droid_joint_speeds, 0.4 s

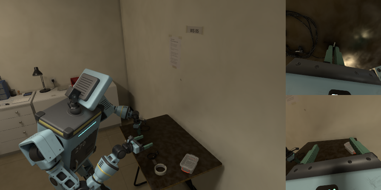R joints 45 -4 -49 108 -162 40 1, 457 195 305, 53 85 -8, 85 -53 0, 100. L joints -35 50 39 98 -114 66 -16, 184 637 13, 11 1 -99, 6 -100 0, 8. Torso joints 453. Camera 886 -737 1084, -38 84 -39, 92 39 -7

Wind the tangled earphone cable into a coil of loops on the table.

[0.00, 0.00, 0.00, 0.00, 0.00, 0.00, 0.00, 0.09, 0.02, 0.02, -0.01, -0.01, 0.00, 0.01, 0.03, 1.00, 0.000]
